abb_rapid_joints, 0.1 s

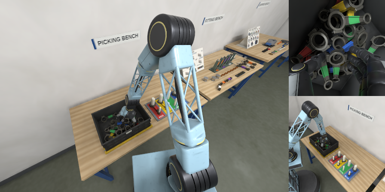R joints -7 35 21 131 14 9 -47, 502 277 855, 2 27 -96, 54 80 24, 71, tips 0 -48 176, 30 46 178, 0 46 178, -30 46 178. Torso joints 518. Base. Camera 19 191 1669, 67 -10 -74, -15 -99 0
MoveAbsJ [-6.7,35.2,20.8,130.5,14.0,8.8,-47.3], vmax, fine, tool0;
g_MoveTo 71.1;
Set_thumb [0.0,-48.5,175.5];
Set_index [30.3,46.2,178.2];
Set_middle [0.0,45.9,178.2];
Set_ring [-30.3,45.9,177.9];
Set_torso [518.3];
Set_base [0.0,0.0,0.0];

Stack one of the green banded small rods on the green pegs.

MoveAbsJ [-7.0,36.1,20.6,130.3,13.9,8.1,-47.3], vmax, fine, tool0;
g_MoveTo 71.9;
Set_thumb [0.0,-48.9,175.6];
Set_index [30.3,46.5,178.3];
Set_middle [0.0,46.6,178.2];
Set_ring [-30.3,46.7,178.1];
